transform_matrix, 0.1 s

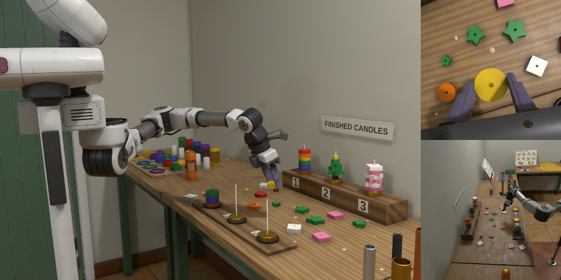R 760 -25 130, 38 1 -93, 1 -100 0, 47. Base. Camera 161 -1128 483, 32 93 -17, 94 -33 -3
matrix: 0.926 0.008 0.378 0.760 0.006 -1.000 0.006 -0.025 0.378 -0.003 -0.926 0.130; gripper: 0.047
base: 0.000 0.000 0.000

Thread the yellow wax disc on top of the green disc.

matrix: 0.928 0.009 0.372 0.723 0.007 -1.000 0.008 0.024 0.372 -0.005 -0.928 0.148; gripper: 0.041
